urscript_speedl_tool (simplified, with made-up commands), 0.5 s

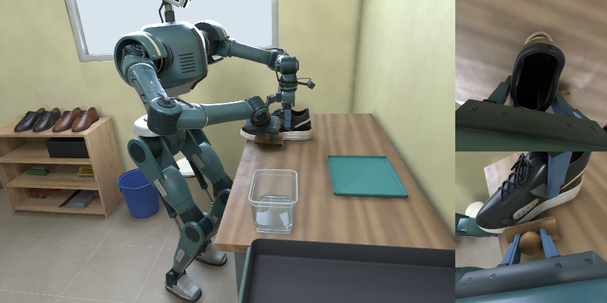R 115 468 1134, 23 72 65, 93 3 -36, 37. L 201 443 1218, 0 100 2, -16 2 -99, 70. Base. Camera 517, -3 42 91, 100 7 0

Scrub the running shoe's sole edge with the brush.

right: speedl(in_tool([-0.006, 0.001, -0.028, 0.01, 0.00, 0.00]), a=5)
right: rq_move(255)
left: speedl(in_tool([0.000, 0.000, 0.000, 0.00, 0.00, 0.00]), a=5)
left: rq_move(114)
set_base([0.000, 0.000, 0.000])
